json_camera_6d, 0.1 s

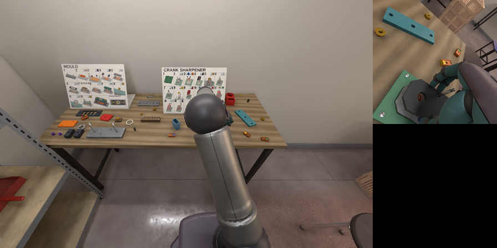R 201 0 811, 0 73 69, 100 1 0, 53, tips 15 12 124, 24 80 125, 6 80 125, -10 43 56, -22 42 50. Base. Head 0 45. Camera 1417, 0 -71 -71
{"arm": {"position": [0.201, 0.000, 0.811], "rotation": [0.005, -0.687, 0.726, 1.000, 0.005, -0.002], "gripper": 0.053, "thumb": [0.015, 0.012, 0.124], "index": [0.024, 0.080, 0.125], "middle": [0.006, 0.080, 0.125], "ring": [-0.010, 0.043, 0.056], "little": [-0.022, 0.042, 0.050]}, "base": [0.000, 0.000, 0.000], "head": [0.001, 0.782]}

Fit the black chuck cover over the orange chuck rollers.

{"arm": {"position": [0.201, 0.014, 0.825], "rotation": [0.004, -0.688, 0.726, 1.000, 0.004, -0.001], "gripper": 0.039, "thumb": [0.015, 0.024, 0.123], "index": [0.024, 0.074, 0.125], "middle": [0.006, 0.075, 0.124], "ring": [-0.010, 0.043, 0.056], "little": [-0.021, 0.042, 0.051]}, "base": [0.000, 0.000, 0.000], "head": [0.001, 0.782]}
